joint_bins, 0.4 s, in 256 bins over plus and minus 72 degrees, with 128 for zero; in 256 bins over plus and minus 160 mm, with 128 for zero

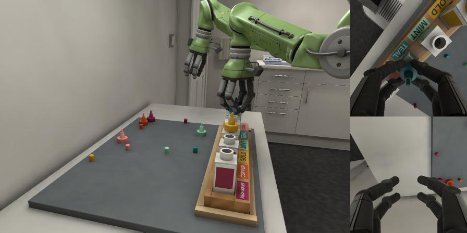R joints 22 8 75 35 133 130 31, 590 -396 206, 23 -8 -97, 16 99 -4, 33, tips 18 -24 146, 18 24 146, -18 24 147, -18 -25 147. L joints -44 -7 87 29 126 141 30, 405 -120 146, 0 0 -100, 77 64 0, 7, tips 19 11 146, 18 -13 146, -18 -13 146, -18 13 145. Torso joints 744. Base. Camera 403 651 355, 23 -92 -31, -97 -25 2

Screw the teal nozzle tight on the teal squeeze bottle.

128 128 128 128 128 128 128 66 128 128 128 128 128 128 128 128 128 128 128 128 128 128 128 128 128 128 37 0 128 128 128 128 128 128 128 128 128 128 128 128 128 128 128 128
